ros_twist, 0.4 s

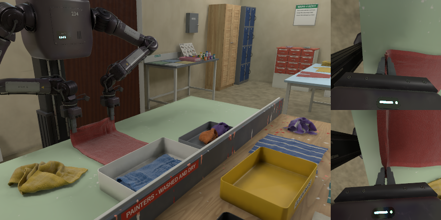R 171 -64 83, 0 0 -100, 100 0 0, 5. L 179 165 84, 1 1 -100, 100 -1 1, 5. Base. Camera 1238 -671 562, -60 74 -31, 78 63 0

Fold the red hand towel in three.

right_twist: {linear: {x: 0.087, y: -0.006, z: 0.036}, angular: {x: 0.00, y: 0.17, z: 0.00}}
right_gripper: {position: 0.006}
left_twist: {linear: {x: 0.087, y: -0.003, z: 0.035}, angular: {x: 0.01, y: 0.20, z: 0.00}}
left_gripper: {position: 0.005}
cmd_vel: {linear: {x: 0.000, y: 0.000}, angular: {z: 0.000}}
